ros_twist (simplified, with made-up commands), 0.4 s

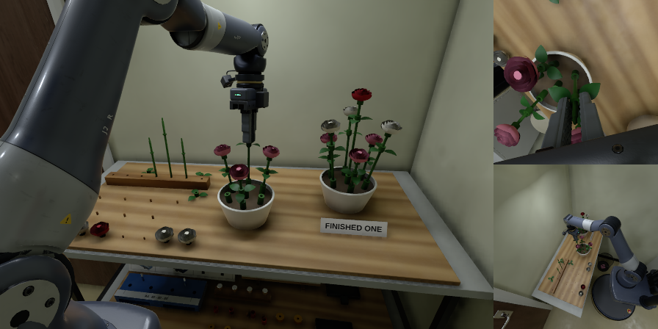R 527 -254 208, -20 5 -98, 86 -47 -20, 13. Base. Camera -108 -255 477, 88 1 -48, -1 -100 -4

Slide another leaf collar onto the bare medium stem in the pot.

twist: {linear: {x: -0.001, y: -0.002, z: 0.001}, angular: {x: 0.00, y: 0.00, z: 0.00}}
gripper: {position: 0.024}
cmd_vel: {linear: {x: 0.000, y: 0.000}, angular: {z: 0.000}}
